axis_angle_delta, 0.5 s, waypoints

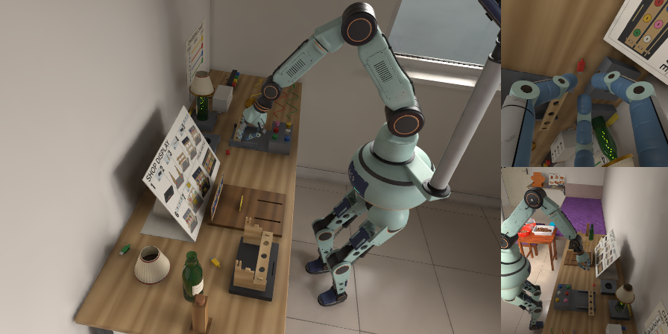R 500 -222 148, 33 -16 -93, 85 -39 36, 19, tips 0 -18 147, 15 9 147, -15 9 147. Base. Camera 793 870 971, -22 -72 -66, -97 22 9

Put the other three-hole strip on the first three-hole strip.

position: -1.1 -17.2 -3.3; rotation: 0.21 0.98 0.04 13.2; index: 0.0 0.0 0.0; middle: 0.0 0.0 0.0
base: 0.0 0.0 0.0
